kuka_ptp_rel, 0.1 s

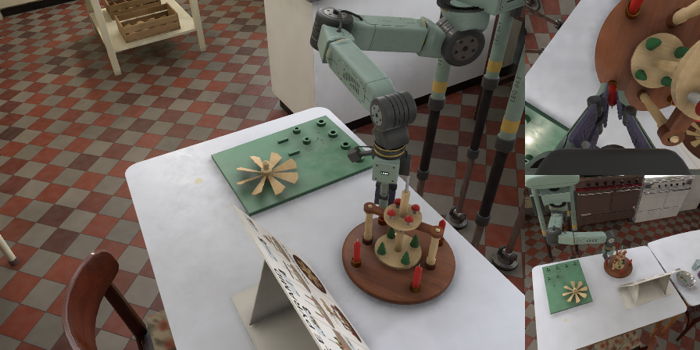R joints 22 104 -92 104 -77 85 129, 653 252 90, 0 1 -100, 74 68 1, 12. Torso joints 615. Base. Camera 1193 845 846, -30 -71 -64, -89 46 -9

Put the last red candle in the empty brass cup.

PTP_REL {A1 0.02, A2 -0.04, A3 -0.08, A4 0.16, A5 -0.08, A6 -0.10, A7 0.12}
GRIP(0.4)
